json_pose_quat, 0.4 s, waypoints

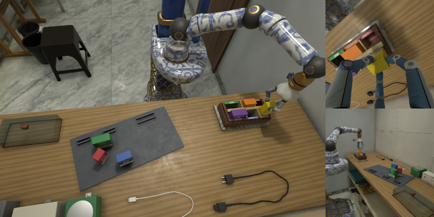R 491 389 936, -1 -1 -100, 87 48 -1, 36, tips 0 -25 147, 22 13 146, -24 13 146. Base. Camera 839 -234 1610, -49 12 -87, 14 99 6
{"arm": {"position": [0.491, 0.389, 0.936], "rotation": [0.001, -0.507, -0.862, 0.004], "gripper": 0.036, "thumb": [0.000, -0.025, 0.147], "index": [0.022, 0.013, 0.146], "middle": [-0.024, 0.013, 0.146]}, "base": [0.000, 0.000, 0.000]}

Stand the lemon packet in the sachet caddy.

{"arm": {"position": [0.492, 0.389, 0.925], "gripper": 0.020, "thumb": [0.000, -0.020, 0.145], "index": [0.020, 0.011, 0.145], "middle": [-0.019, 0.009, 0.145]}}
